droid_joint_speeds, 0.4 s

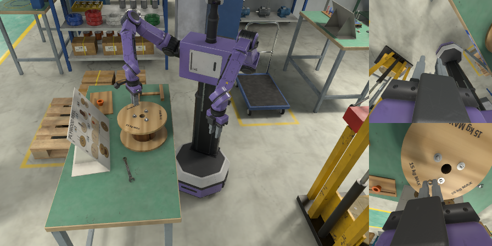R joints 148 42 25 108 -33 -77 -93, 481 -280 1080, -1 -1 -100, 52 86 -1, 12. L joints 144 -2 4 82 19 -72 -2, 572 213 1114, 0 0 -100, -44 -90 0, 28. Torso joints 828. Base. Camera 1500 407 1981, -71 -27 -66, -38 92 3

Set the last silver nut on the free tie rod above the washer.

[-0.50, -0.27, 0.58, -0.38, 0.01, -0.22, -1.14, 1.00, 0.00, 0.00, 0.00, 0.00, 0.00, 0.00, 0.00, 0.70, 0.000, 0.000, 0.000, 0.000]
